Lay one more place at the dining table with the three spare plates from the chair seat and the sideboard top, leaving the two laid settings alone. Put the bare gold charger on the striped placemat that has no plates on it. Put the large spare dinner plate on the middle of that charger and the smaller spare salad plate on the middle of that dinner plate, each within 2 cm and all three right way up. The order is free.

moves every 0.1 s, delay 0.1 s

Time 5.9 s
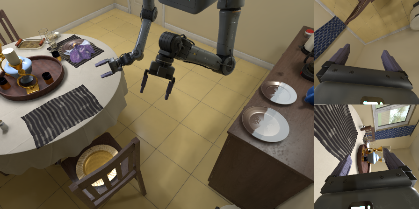C549 R396729527409517462485401494094e486661597 L491649398468578446594534493094e578656448

L475461505496486519500
L479465505498486519500
L484469505499487519500
L488473504499488519500
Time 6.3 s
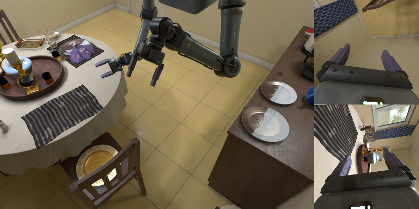C549 R396729527409517462485401494094e486661597 L481632400461565435580559510094e577644432

L492478502499488518500
L495481501500488517500
L498484499501489517500
L500487498501490516500e507472480
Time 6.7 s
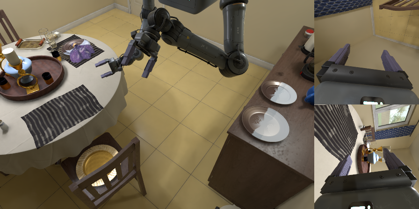C549 R396729527409517462485401494094e486661597 L477622400458553426558578522094e579632421

L503490497501491515500
L504491495501491514500
L505493495501492512500
L505494495501494511500
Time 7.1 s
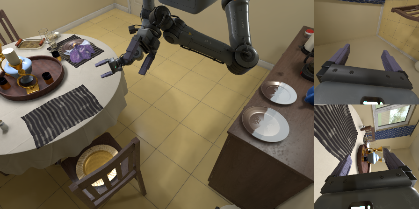C549 R396729527409517462485401494094e486661597 L479618399458544421536588530094e582620414

L505495496502495509500
L504496496502495507500e503487493
L503497497501496506500e503486493
L503498497500497504500
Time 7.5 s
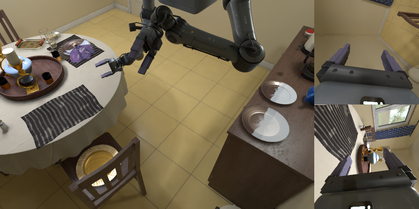C549 R396729527409517462485401494094e486661597 L481616397459541418521591535094e585615411

L502500499500498502500
hold
hold
R500500500500500500460 L500500500500500500460
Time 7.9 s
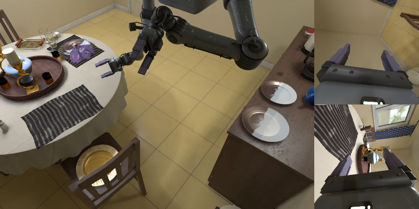C549 R396729527409517462485401494094e486661597 L481615396460539417518592535094e585613411

R500500500500500500460 L500500500500500500460
R500500500500500500460 L500500500500501500460
L500500500500501500460
R500500500500500500460 L500500500500500500460
R500500500500500500460 L500499500500499500470
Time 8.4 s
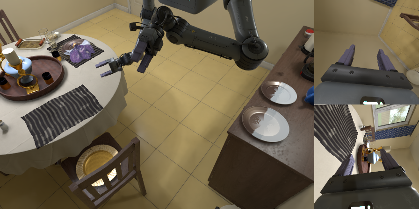C549 R396729527409517462485401494064e486661597 L481615396459539418518592535054e585614411

R500500500500500500473 L500500500
hold
hold
hold
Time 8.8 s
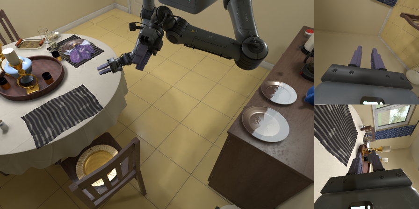C549 R396729527409517462485401494030e486661597 L481615396459539418517592535030e585613411

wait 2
B500503504
B500512517
B500525534
L502499498 B501537549
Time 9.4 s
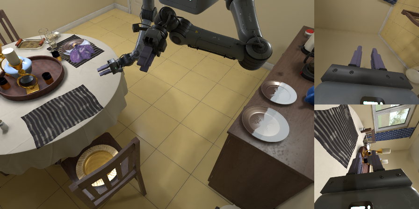C549 R401729517411517457485401493030e487661591 L492615391464539416515592536030e595613410

B502545559
B502549564
B501548563
B501543557
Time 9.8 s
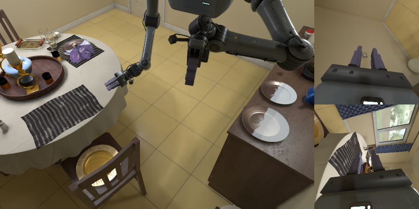C549 R423729478421517441486401491030e493661567 L537615371480539410509592538030e634613410

B501534545
B501522530
B501509513
hold
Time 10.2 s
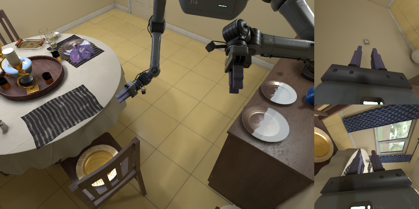C549 R439729460427517434487401489030e499661556 L562615365489539409505592539030e655613413

hold
L500500500500500500500
hold
hold
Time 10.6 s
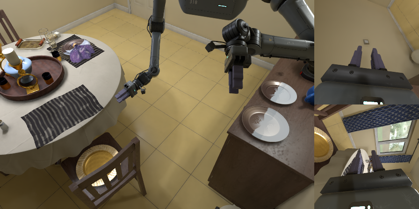C549 R437729461427517434487401489030e498661556 L561615365489539409505592539030e654613413

hold
R500501500 L500501500
R500504500e500504500 L500504500e500504500
R500509500e500510500 L500509500e500510500
R500514500e500515501 L500514500e500515500
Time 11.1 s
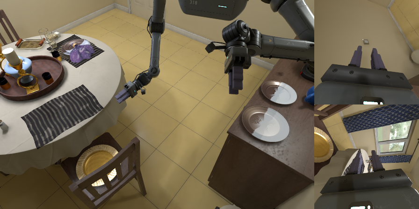C549 R437731461427517434487401489030e498662556 L561617365489539409505592539030e654614413

R500518500e500519500 L500518500e500519500
R500523500e501521498 L500523500e501520500
R500527500e501522495 L500527500e502519500
R500524500e501521497 L500524500e501519500
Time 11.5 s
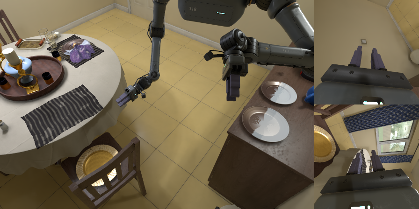C549 R437740461427517434487401489030e499670555 L561626365489539409505592539030e654622413

R500520500e500520500 L500520500e500520500
R500519500e500520501 L500519500e500520500
R500520500e500520501 L500520500e500520500
R500519500e500520501 L500519500e500521500
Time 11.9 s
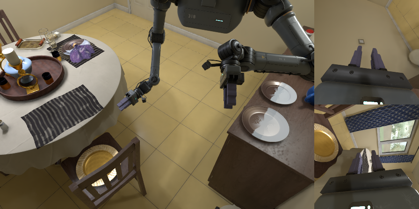C549 R437751461427517434487401489030e499681555 L561637365489539409505592539030e654632413

R500520500e500520501 L500519500e500521500
R500521500e500521500 L500521500e500520500
R500521500e500521500 L500522500e500520500
R500519500e499520501 L500520500e500521500
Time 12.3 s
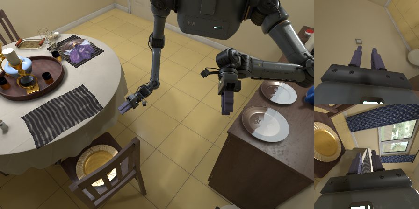C549 R437759461427517434487401489030e499688555 L561645365489539409505592539030e654639413

R500520500e499520501 L500519500e500521500
R500520500e500520500 L500520500e500521500
R500520500e500520500 L500520500e500520500
R500520500e500520500 L500520500e500520500
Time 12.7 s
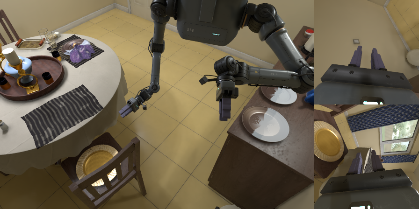C549 R437769461427517434487401489030e499700555 L561655365489539409505592539030e654651413

R500520500e500520500 L500520500e500520500
R500520500e500520500 L500520500e500520500
R500520500e500520500 L500520500e500520500
R500520500e500520500 L500520500e500520500
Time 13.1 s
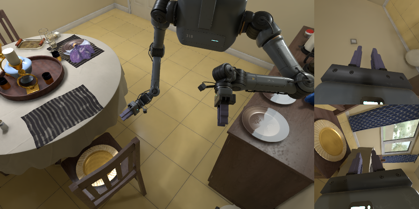C549 R437776461427517434487401489030e499706555 L561663365489539409505592539030e654657413

R500519500e500520501 L500519500e500520500
R500515500e499519504 L500516500e499521500
R500511500e498515505 L500510500e498519500
R500506501e499508503 L500506501e499511500
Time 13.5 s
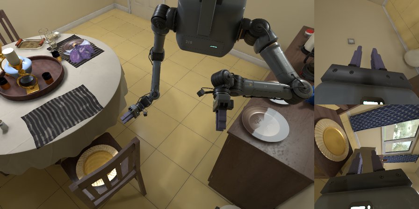C549 R437784461427517434487401489030e498717556 L561670365489539409505592539030e654669413

R500502500
hold
hold
hold
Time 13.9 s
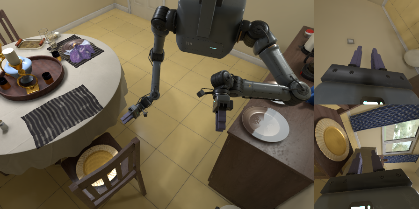C549 R437785461427517434487401489030e498717556 L561671365489539409505592539030e654669413

hold
R500501500 L500501500
R500505500e500505500 L500505499e500505500
R500510500e500511501 L500510499e500510500
R500515500e500516501 L500515500e500516500
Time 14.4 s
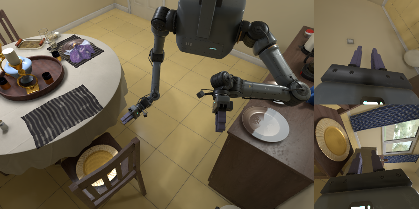C549 R437787461427517434487401489030e498719556 L561673365489539409505592539030e654671413

R500519501e500519500 L500519501e500519500
R500523500e501521498 L500523501e501520500
R500525500e501522496 L500525500e501519500
R500525500e501522497 L500524499e501519500
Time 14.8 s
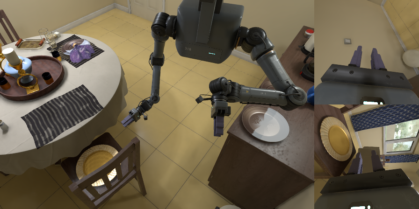C549 R437797461427517434488401489030e499728555 L561683365489539409505592539030e654680413

R500522500e500521499 L500522500e500520500
R500520500e500520500 L500520501e500521500
R500520500e500520500 L500520500e500520500
R500519500e500520501 L500520500e500520500
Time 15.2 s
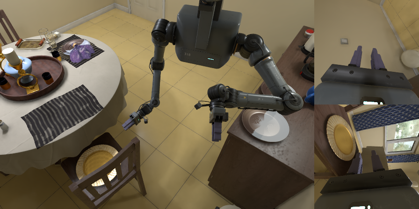C549 R437807461427517434487401489030e499737555 L561693365489539409505592539030e654688413

R500520500e500520500 L500520500e500521500
R500520500e500520501 L500519500e500521500
R500520500e500520500 L500520500e500520500
R500521500e500520499 L500521500e500519500
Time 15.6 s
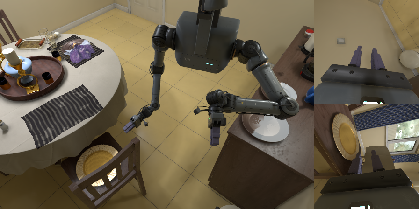C549 R437815461427517434487401489030e499746555 L561701365489539409505592539030e654698413

R500519500e500520500 L500520500e500520500
R500519500e500520501 L500520500e500520500
R500520500e500520500 L500520500e500520500
R500520500e500520500 L500519500e500520500
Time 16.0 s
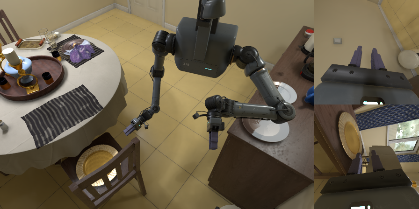C549 R437824461427517434487401489030e499755555 L561710365489539409505592539030e654706413

R500520500e500520500 L500520500e500520500
R500520500e500520500 L500520500e500520500
R500520500e500520500 L500520500e500520500
R500520500e500520500 L500520500e500520500
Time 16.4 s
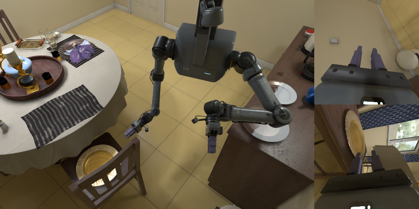C549 R437833461427517434487401489030e499764555 L561719365489539409505592539030e654715413

R500519500e500520501 L500519500e500520500
R500516500e499519504 L500516500e499521500
R500511500e498515505 L500511500e498519500
R500506500e499508503 L500506500e499511500
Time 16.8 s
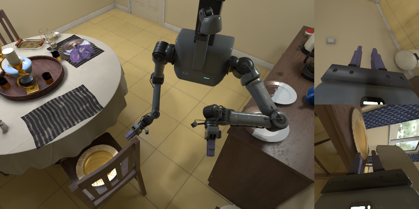C549 R437840461427517434487401489030e498772556 L561726365489539409505592539030e654724413

hold
hold
hold
hold
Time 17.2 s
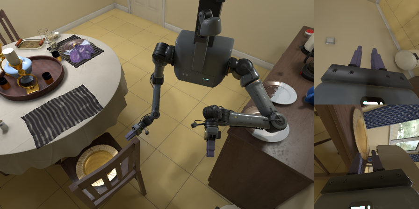C549 R437840461427517434487401489030e498773556 L561726365489539409505592539030e654725413

hold
R495504497
R490509492
R483516485
R478521479
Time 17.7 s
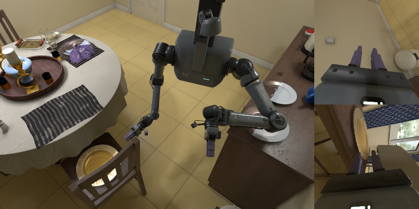C549 R435842459427517434488401489030e498774553 L561727365489539409505592539030e654725413

R476520478
R477517479
R481513483
R485509487
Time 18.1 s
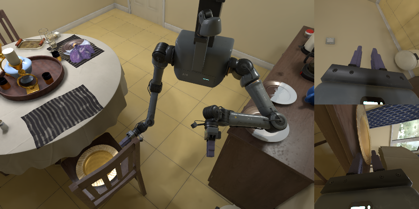C549 R424851449427516434488401489030e494777532 L561727365489539409505592539030e654725413

R490507492
R495507496
hold
hold
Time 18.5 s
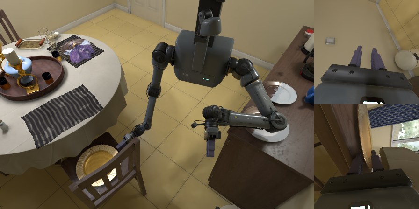C549 R420854446427516434488401490028e492777526 L561727365489539409505592539030e654725413

hold
R497502497
R494501494
R490500490
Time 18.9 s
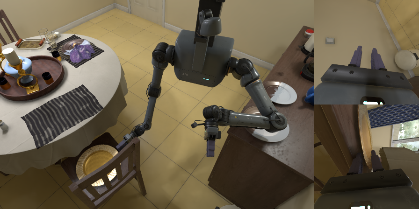C549 R420854446427516434488401489028e492777526 L561727366489540409505592539030e654725413

R486500486
R485500485500500500500
R487500487500500500472
R492500492
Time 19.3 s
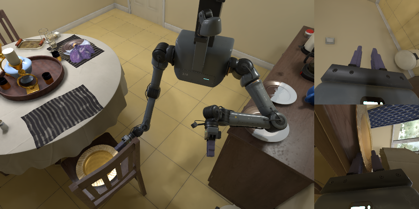C549 R417854443427516434488401489029e491776523 L561727365489539409505592539030e654725413

hold
hold
hold
hold
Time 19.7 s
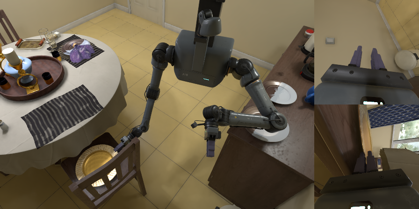C549 R416854441427517434487401489003e489776520 L561727365489539409505592539030e654725413

hold
R504500504
R508501507
R514502513
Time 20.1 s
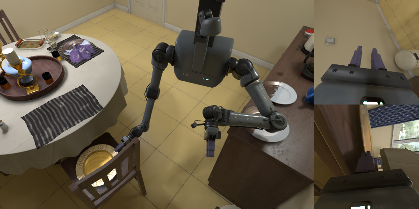C549 R417854443427517434487401489002e490776522 L561727365489539409505592539030e654725413

R519503518
R522503520
R522504520e510501517
R521504520e509501516
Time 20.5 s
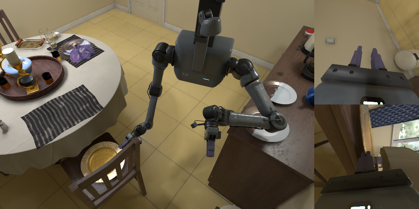C549 R425855450427517434487401489002e494777529 L561727365489539409505592539030e654725413

R519503518e510500515
R515502514
R510502509500500500520
R505501504
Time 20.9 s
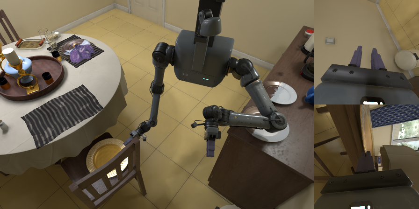C549 R433857457427516434488401489002e499777536 L561727365489539409505592539030e654725413

hold
hold
hold
hold
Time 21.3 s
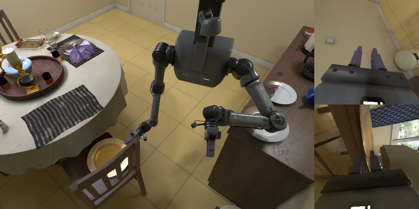C549 R433857457427516434488401489022e499777536 L561727365489539409505592539030e654725413

hold
R497500497499500501500
R494501494
R492501492499500501500
R493500493499500502500
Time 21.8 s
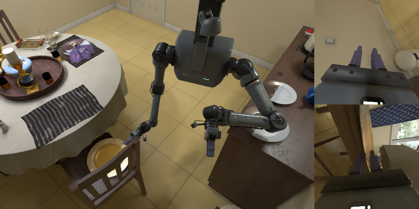C549 R432857456426515434489401490022e499777533 L561727365489539409505592539030e654725413

R496500496499500501500
hold
hold
hold
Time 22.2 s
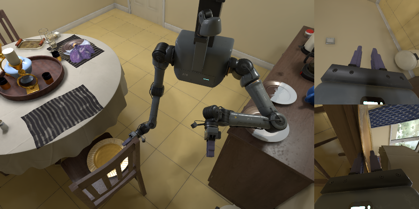C549 R430857454426513434490401491022e498778529 L561727365489539409505592539030e654725413

hold
R501500502
R502500505500500500478
hold
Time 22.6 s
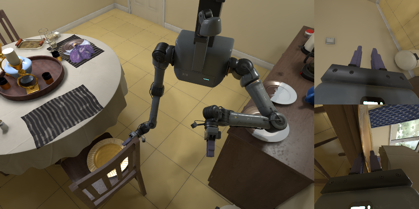C549 R430857455426513434490401491022e499778530 L561727365489539409505592539030e654725413

hold
R500500500
hold
hold
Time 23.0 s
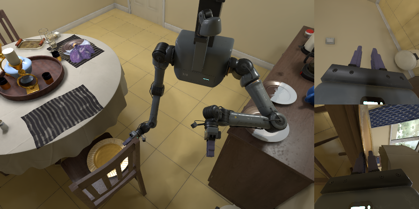C549 R431857456426513434490401491007e499778531 L561727365489539409505592539030e654725413

R500499500
R500495501
R501491502
R502484503
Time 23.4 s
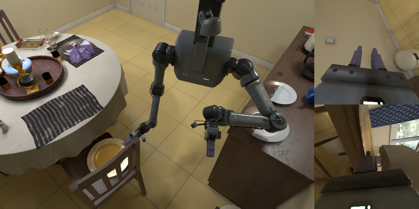C549 R431856456426514434489401490002e498777535 L561727365489539409505592539030e654725413

R504480504
R503482503
R502487502
R501492500
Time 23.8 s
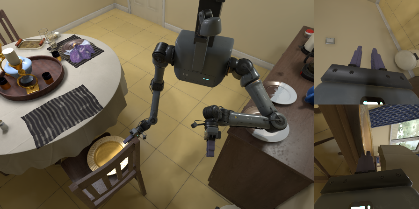C549 R432849458426515434489401490002e498776544 L561727365489539409505592539030e654725413

hold
hold
R499499500499500502500
hold
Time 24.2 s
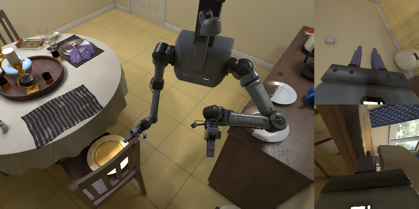C549 R433848457426514434489401490002e498776545 L561727365489539409505592539030e654725413

hold
hold
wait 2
R499499500498500501500
hold
